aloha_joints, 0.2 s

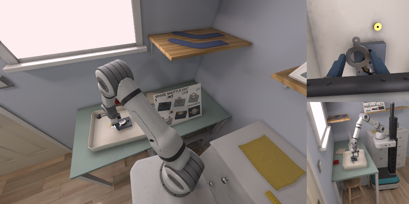R joints -35 47 105 1 28 -65, 491 300 81, 0 1 -100, 99 15 0, 55. Torso joints 598. Base. Head -14 48. Camera 0 131 828, 65 -16 -74, -24 -97 0
[-0.604, 0.820, 1.835, 0.017, 0.483, -1.128, 0.50, 0.598, 0.000, 0.000, 0.000, -0.242, 0.837]

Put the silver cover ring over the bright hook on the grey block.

[-0.521, 0.829, 1.811, 0.010, 0.496, -1.210, 0.43, 0.598, 0.000, 0.000, 0.000, -0.241, 0.836]
